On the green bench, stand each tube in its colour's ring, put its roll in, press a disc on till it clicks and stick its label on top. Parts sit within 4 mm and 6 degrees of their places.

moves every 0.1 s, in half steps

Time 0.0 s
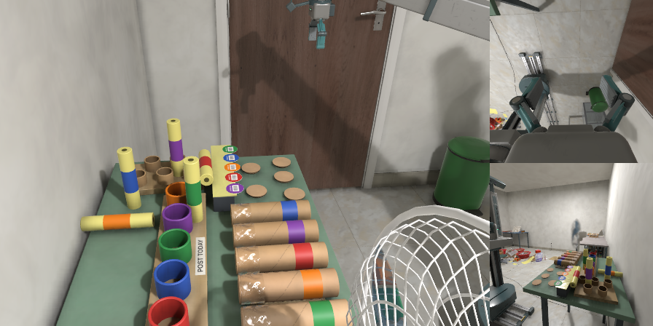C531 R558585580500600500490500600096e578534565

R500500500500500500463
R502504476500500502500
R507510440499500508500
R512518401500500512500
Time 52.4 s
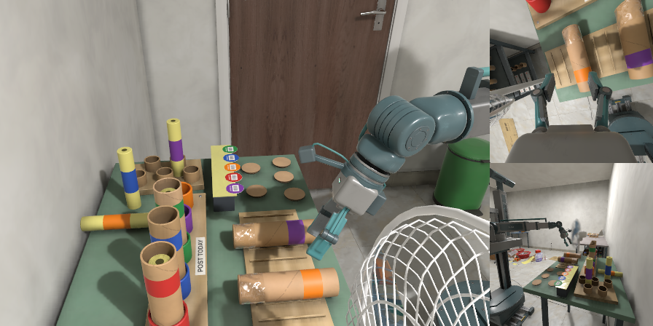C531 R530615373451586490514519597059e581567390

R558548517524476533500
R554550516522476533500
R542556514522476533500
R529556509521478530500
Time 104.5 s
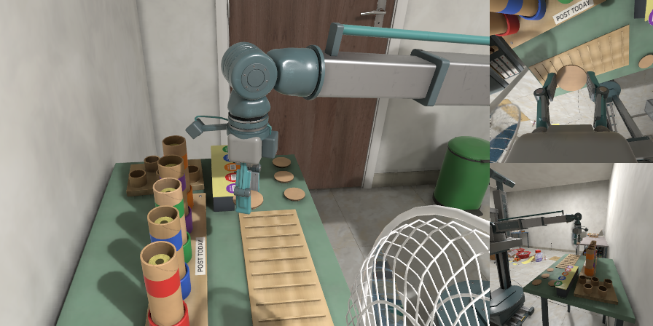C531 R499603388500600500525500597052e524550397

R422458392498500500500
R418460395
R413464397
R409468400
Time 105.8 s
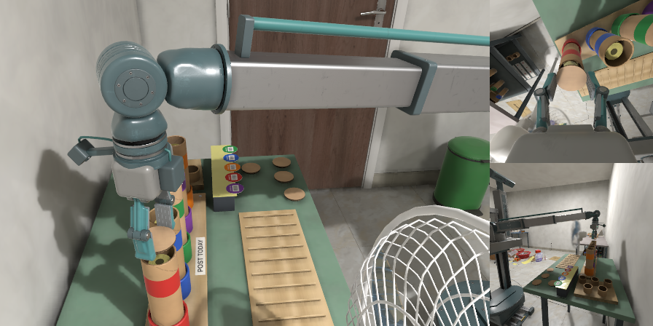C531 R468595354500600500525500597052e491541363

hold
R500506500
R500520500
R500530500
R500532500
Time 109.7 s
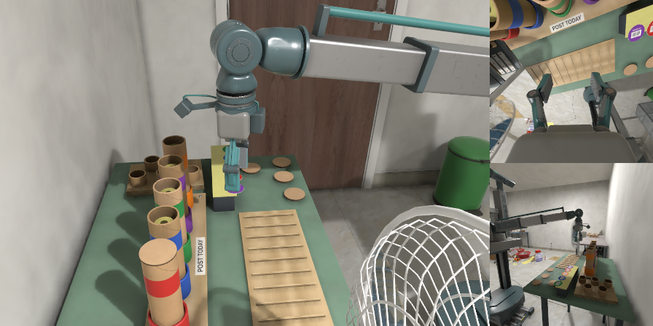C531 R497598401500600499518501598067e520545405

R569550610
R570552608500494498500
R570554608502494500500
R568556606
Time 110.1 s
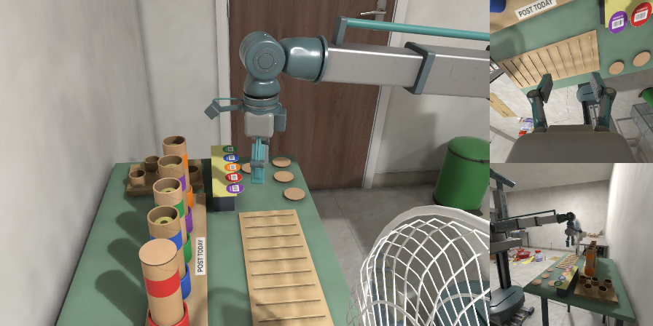C531 R508607419500600499514500599067e531552421

R566562606502496500500
R564566603500496500500
R564568603500494500500
R563572601
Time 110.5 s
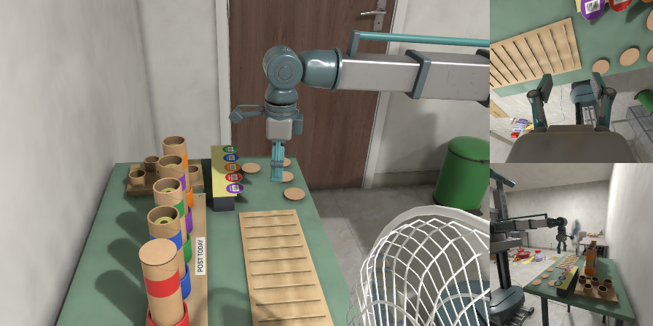C531 R518618436500600499512501599067e542562436

R562574597502494500500
R558578592
R554578583502496500500
R543574567500496500500
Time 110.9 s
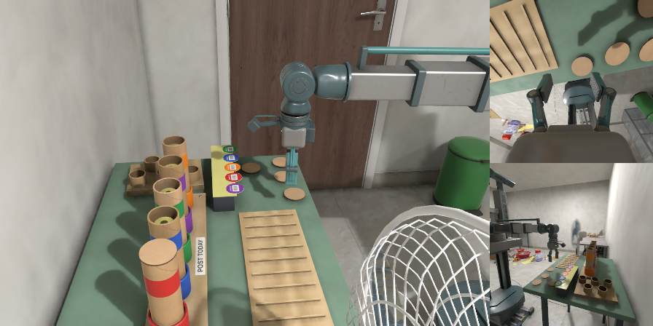C531 R528631451500600500509500600067e552572449

R530564548
R517544528
hold
hold
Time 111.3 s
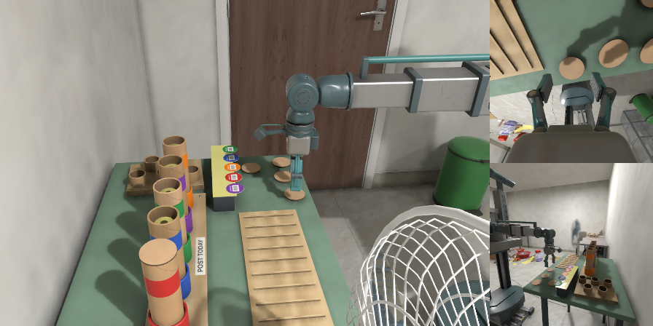C531 R531637456500600500508500600067e556580455

hold
hold
R500526500
R500550500
R500562500
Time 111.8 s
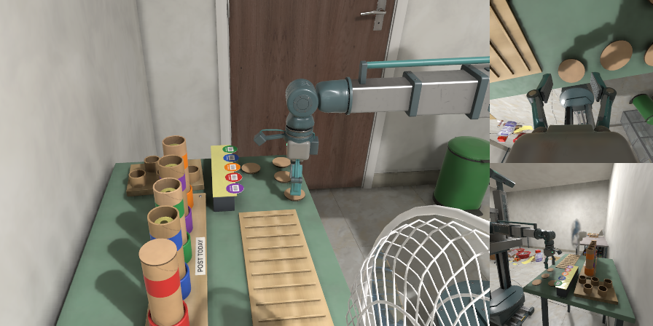C531 R531642456500600500508500600067e556582455

R500552500
R502532500
hold
hold
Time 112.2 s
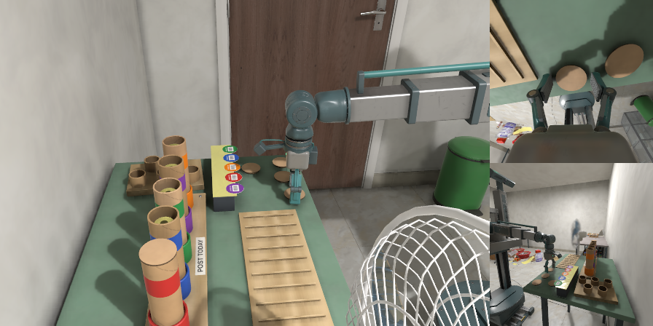C531 R531647456500600500508500600067e556588455

R500502500500498500477
hold
hold
hold
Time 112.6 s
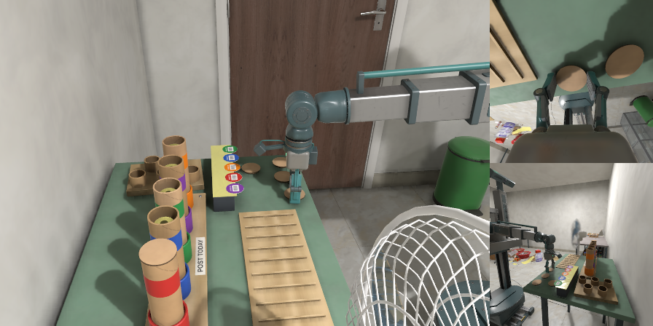C531 R531648456500600500507500600053e556588455

hold
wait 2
R500500500500500500490
hold
hold
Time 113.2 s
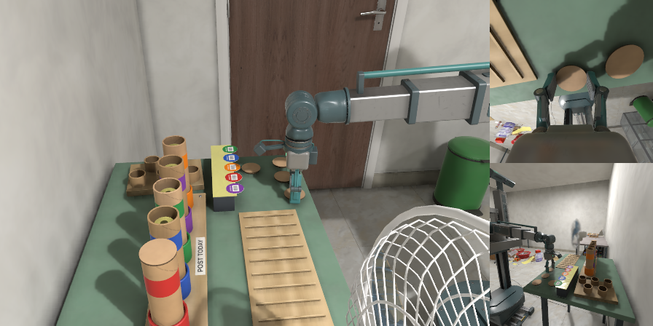C531 R531648456500600500507500600052e556588455

hold
hold
hold
R495470493
R488440486
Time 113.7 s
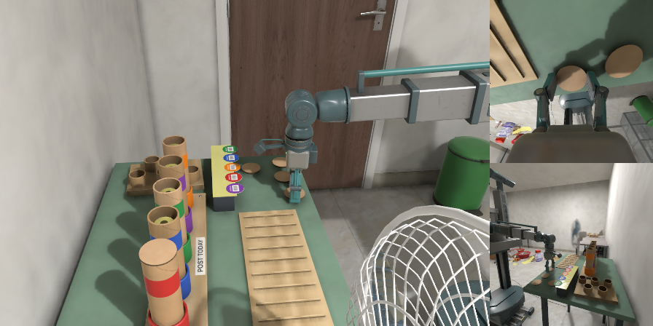C531 R530646455500600500507500600052e556588455

R470416462
R452412442
R437418423
R430422416
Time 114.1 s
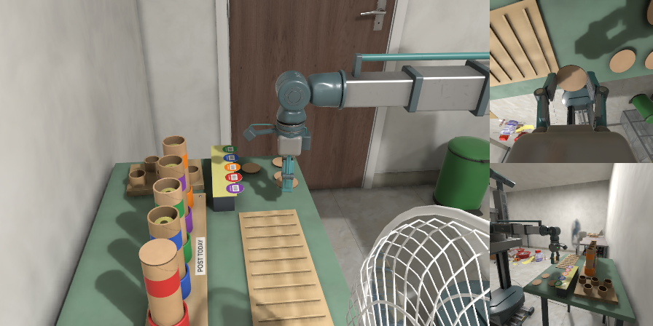C531 R523632446500600500507500600052e549576448

R427424411
R425426411
R425428411
R425430409
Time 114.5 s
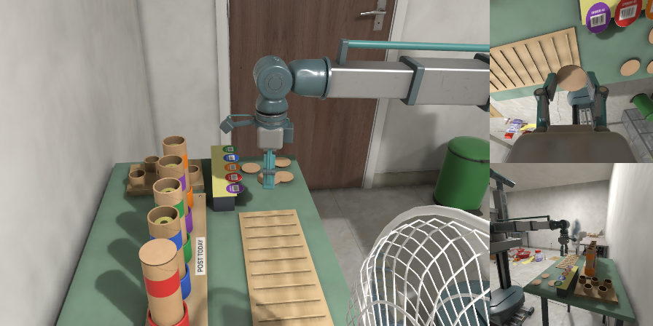C531 R511620432500600500507500600052e537565435

R425432409
R423434409
R423436409
R424438407
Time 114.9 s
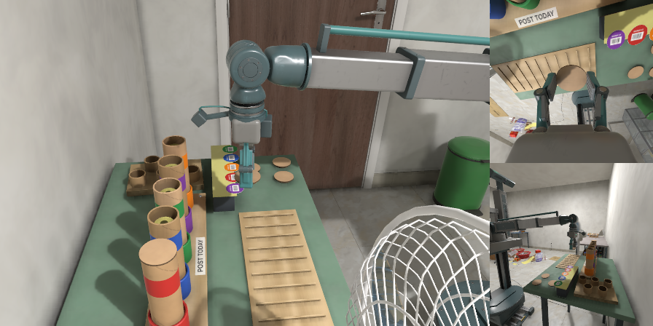C531 R499609417500600500507500600052e525556422

R422438406
R422440404
R420442404498500500500
R420446404
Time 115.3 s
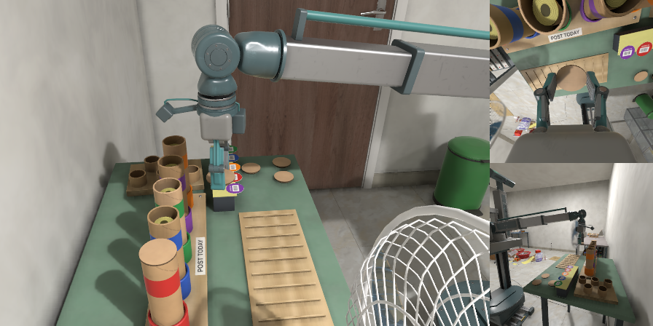C531 R486599401500600500507500600052e512547408

R418448404
R418454402
R420466404
R424480407
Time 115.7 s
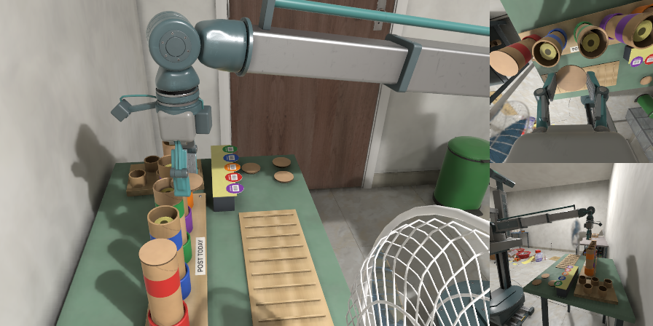C531 R473592385501600499507500600052e498540394

R438504426
R455522445
R475526469
hold
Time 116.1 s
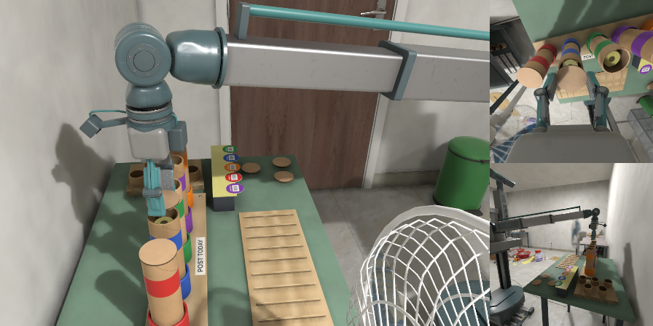C531 R466594376500600499507501600052e489541384

hold
hold
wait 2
R500514500
R500526500
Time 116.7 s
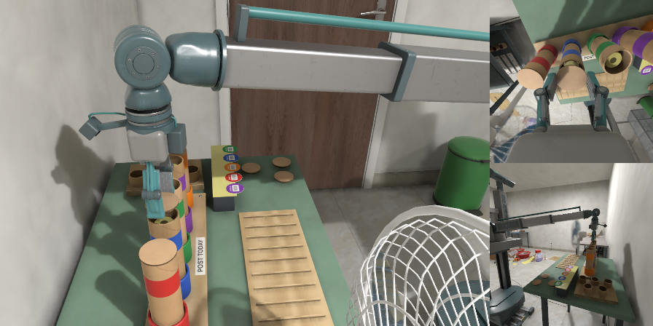C531 R466595376500600499507501600052e489542384

R500532500
R500530502
R500524502
R500522502
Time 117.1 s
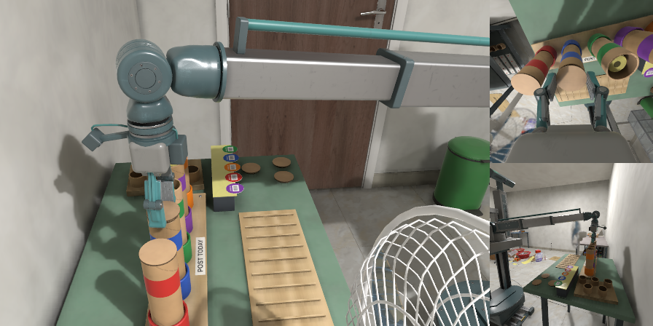C531 R466600376500600499507501600052e489546384

R500520500
R500520500
R500520500
hold
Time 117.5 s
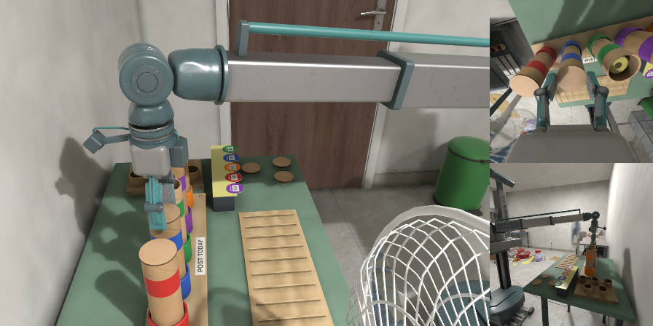C531 R466601376500600499507501600052e489547384

R500510500
R500502500
R500494500
R500490500
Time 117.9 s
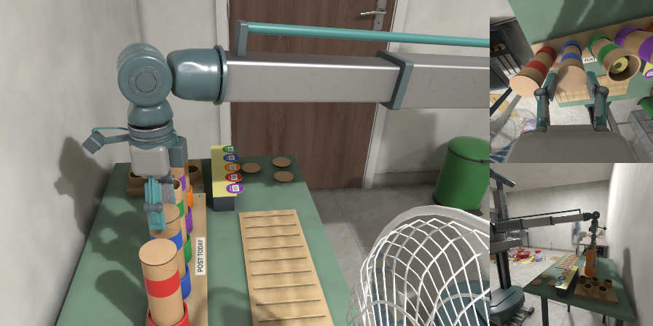C531 R466601376500600499507501600052e489547384

R500488500
hold
hold
R500498500
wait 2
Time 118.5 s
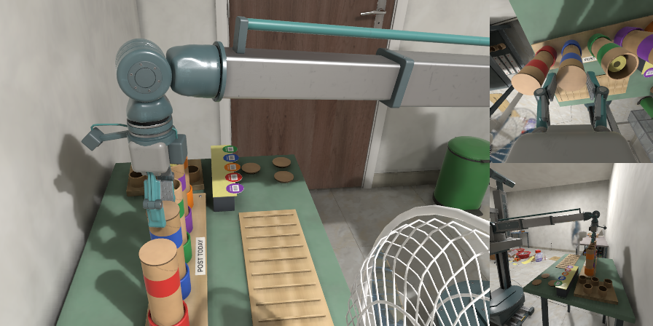C531 R466599376500600499507501600052e489546384

hold
R500506500
R500510500500500500512
R500510500
hold
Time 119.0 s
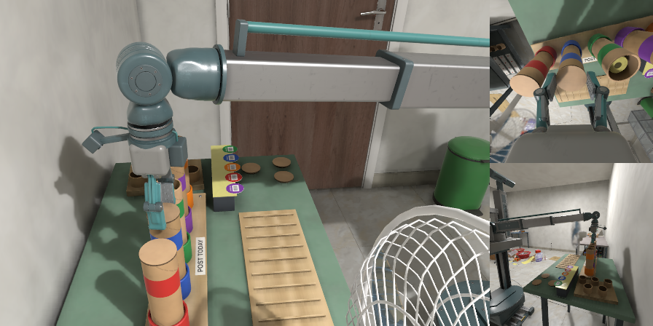C531 R466600376500600499507501600057e489547384

hold
hold
hold
R502496502
R504470513
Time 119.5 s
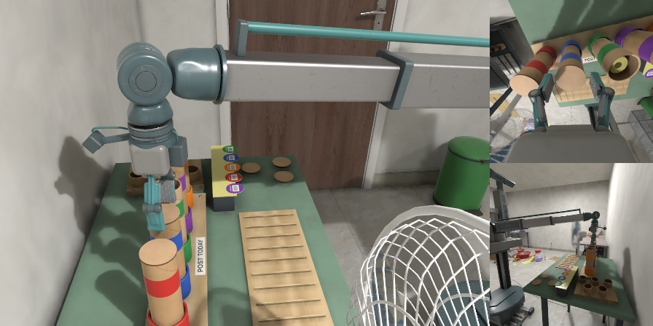C531 R466600376500600499507501600064e489547384

R511442528
R521436561500498500503
R534448594500496500503
R540476617500494500503
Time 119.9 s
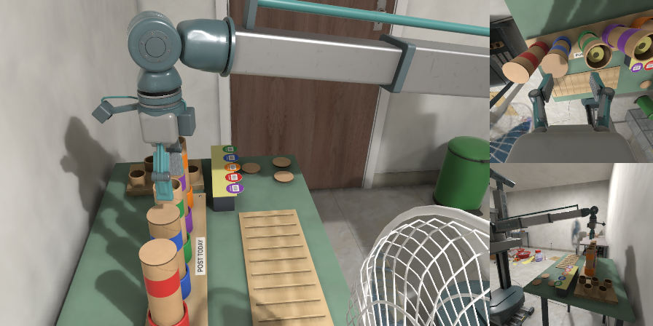C531 R469591386500600499506501600066e492539391

R544496626500494500503
R544510628500494500500
R546520628
R544526628500496500500
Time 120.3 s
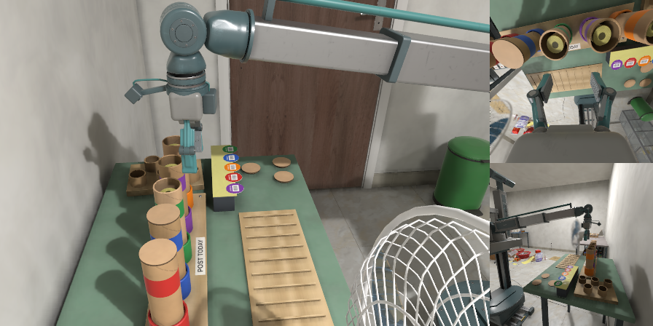C531 R476593407500600499503501600067e499539410

R544532626502496500500
R542538624502494500500
R542542624502494500500
R542546624500494500500
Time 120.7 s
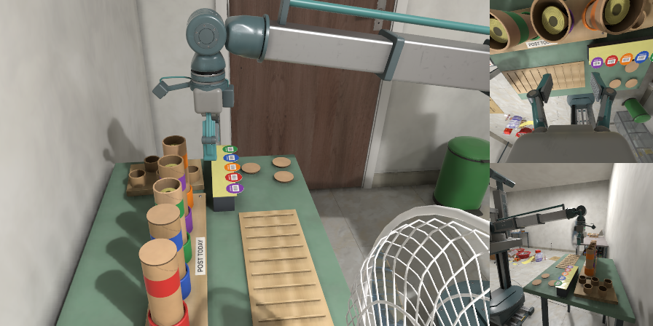C531 R483599428500600499500501600067e507545428

R543548622
R543552620500496500500
R541554619502496500500
R540558617502494500500
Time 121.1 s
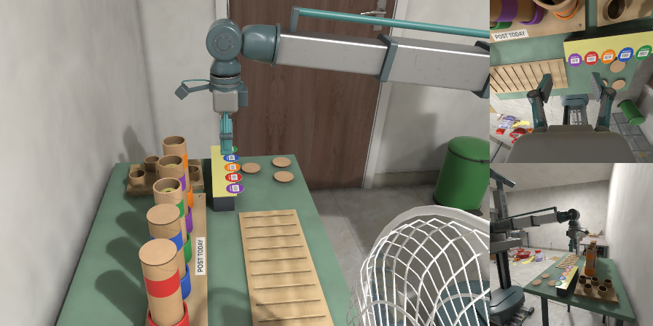C531 R490607447500600499497501600067e514552446

R540562615
R540564613500494500500
R540568613
R539572611500494498500
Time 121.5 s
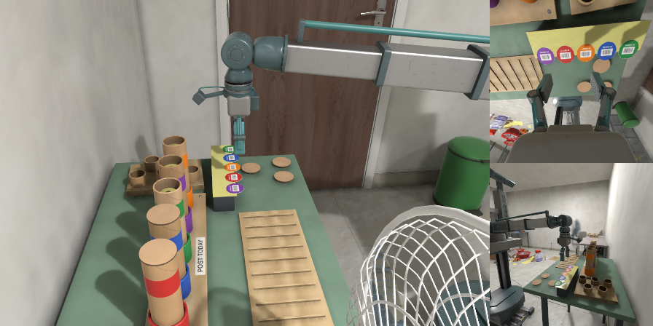C531 R496618466500600499494501600067e520561463

R537574606502494500500
R535578600
R532578591502496500500
R525574572
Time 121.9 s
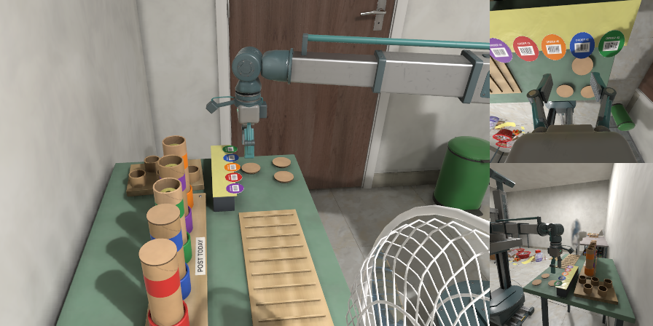C531 R501630482500600500492500600067e526572477

R517564552500496500500
R511544530
hold
hold
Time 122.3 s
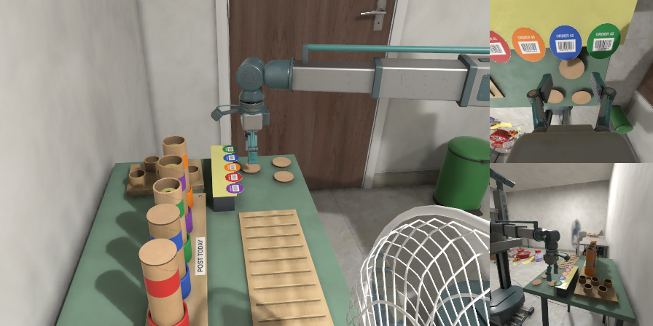C531 R503637488500600499490501600067e528580483

R500502500
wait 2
R500526500
R500550500
R500560500
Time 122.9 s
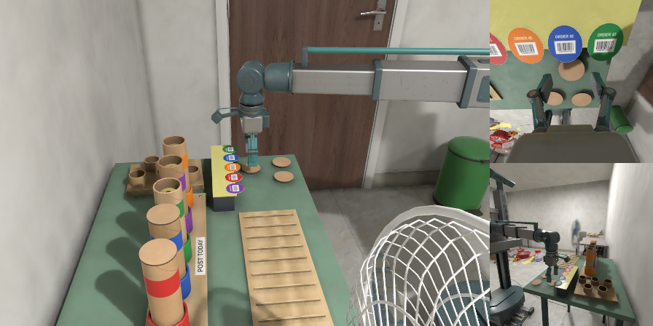C531 R503641488500600500490500600067e528583483

R500552500
R500532500
hold
hold
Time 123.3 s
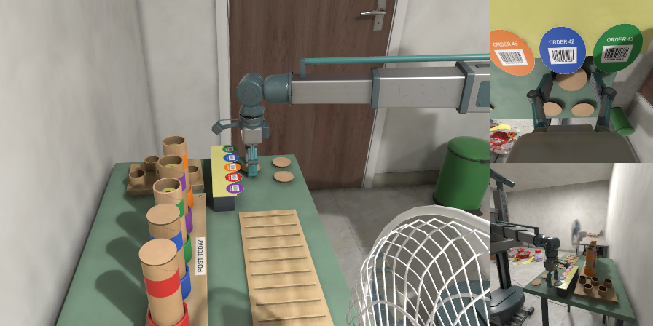C531 R503647488500600500490500600067e528589483

R500500500502500500477
hold
hold
hold
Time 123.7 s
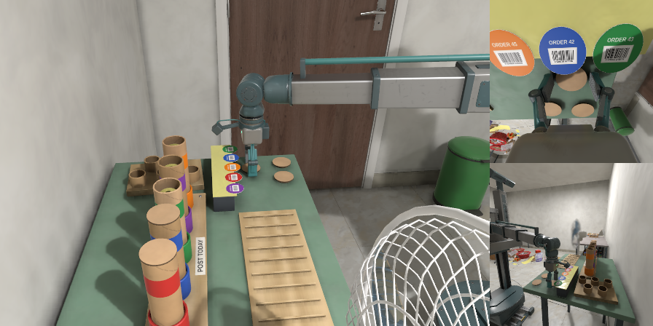C531 R503648488500600500490500600059e528589483

hold
hold
hold
hold
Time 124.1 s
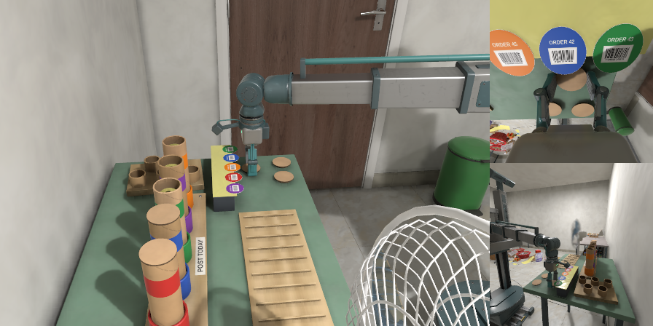C531 R503647488500600500490500600052e528589483

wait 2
R505470493
R513440484
R526416456
R537412430
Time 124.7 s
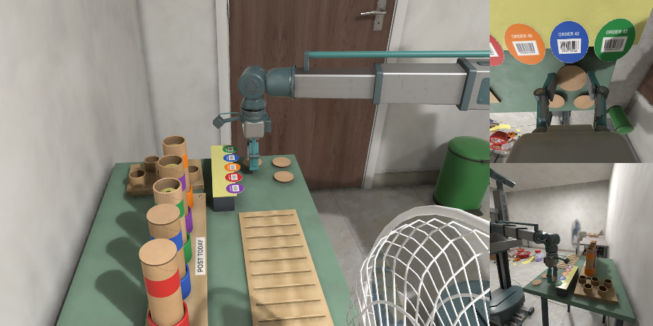C531 R505640485500600500490500600052e530582481

R535416407
R529420396
R517422387
R505426385
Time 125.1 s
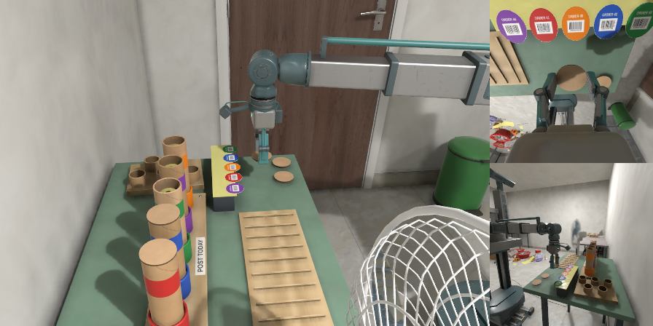C531 R510627469500600501490499600052e535570466

R489426382
R477430382
R465432382
R456436384
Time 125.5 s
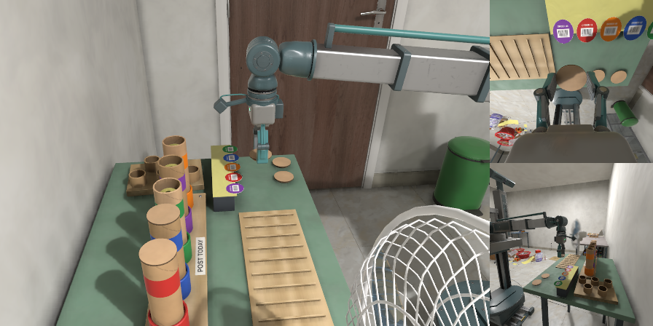C531 R507615450500600501490499600052e533560450

R447440389
R439444391498500500500
R430446392
R424448395
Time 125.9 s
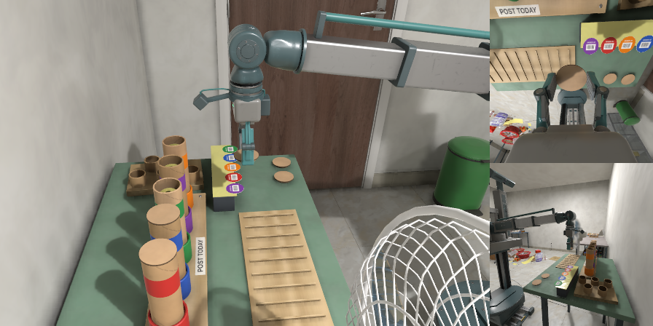C531 R498605432500600500490500600052e523551434

R417452397
R413456401
R408460404
R403464407
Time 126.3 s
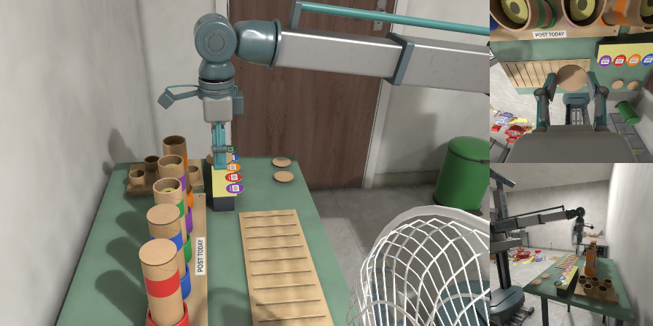C531 R485598415500600500490500600052e509545419

R401472411
R403478419
R415492433
R432502449
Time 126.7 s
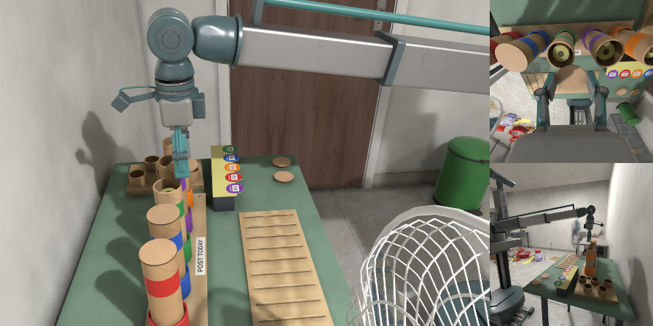C531 R469594402500600500490500600052e493541406

R457508470
hold
hold
hold
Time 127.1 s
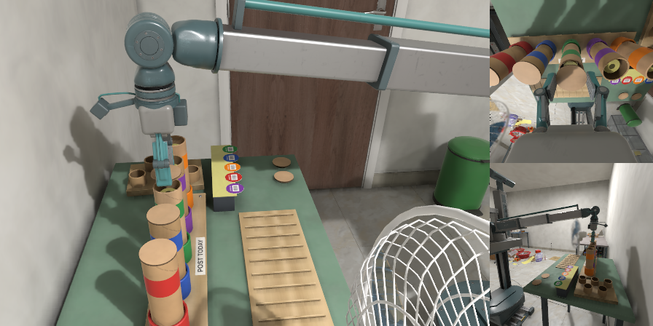C531 R464595398500600500490500600052e488541403

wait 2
R500512500
R500526500
R500534500
R500530500
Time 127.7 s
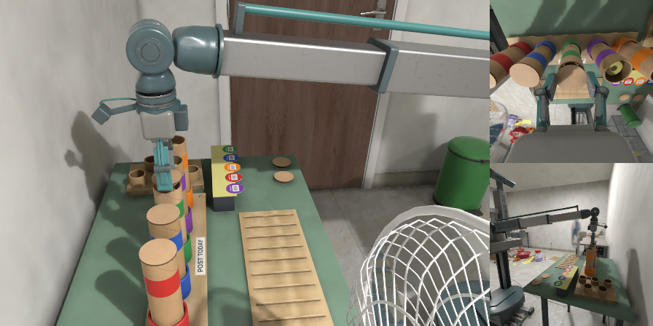C531 R464598398500600500490500600052e488544403

R500524500
R500522500
R500520500
R500520500
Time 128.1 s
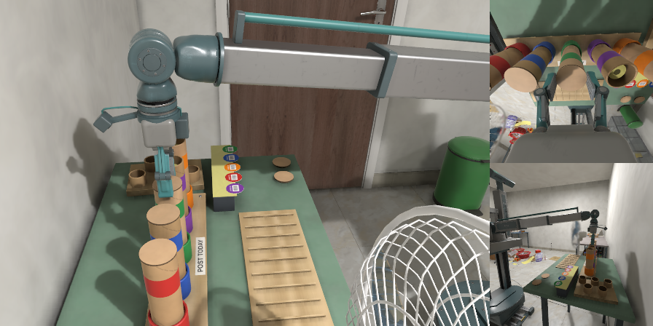C531 R464601398500600500490500600052e488547403

R500520500
R500518500
R500510500
R500500500
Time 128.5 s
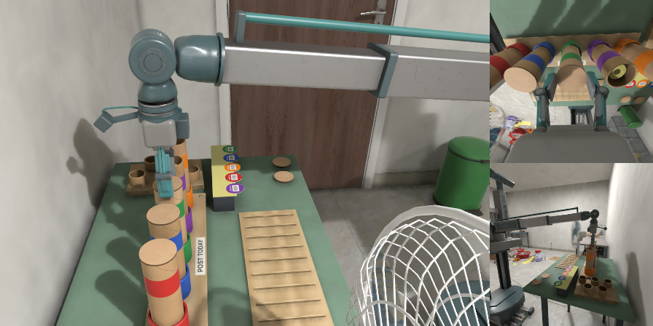C531 R464601398499600500490500600052e488547403

R500494500
R500488500
hold
R500490500
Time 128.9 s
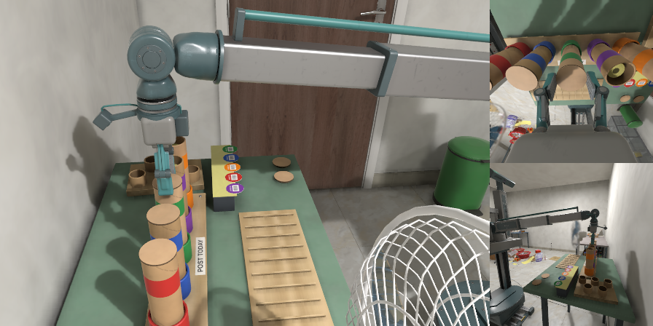C531 R464599398500600500490500600052e488546403

hold
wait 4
R502498500
hold
hold
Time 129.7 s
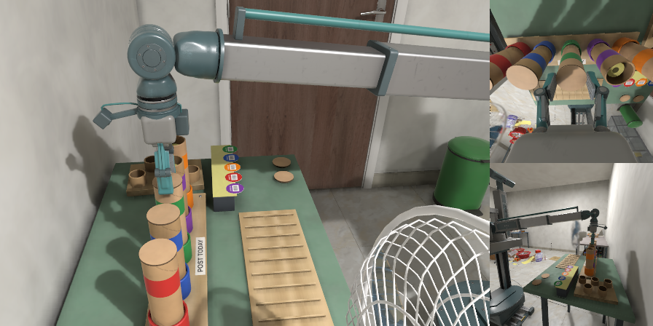C531 R464599398500600500490500600052e488545403

R500504500
R500510498500500500512
hold
hold
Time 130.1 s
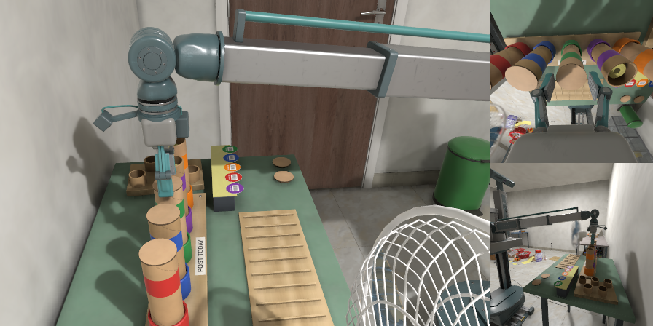C531 R464600398500600500490500600064e488546403

R500502500
R502496502
R508468512500498500500
R520438526500494500500
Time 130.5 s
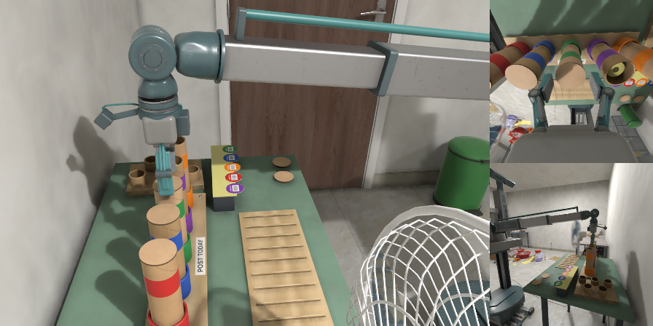C531 R464598398500600500490500599065e489546403

R543434555500488500500
R566452583500484500500
R583486603500482498500
R588506610500482500500
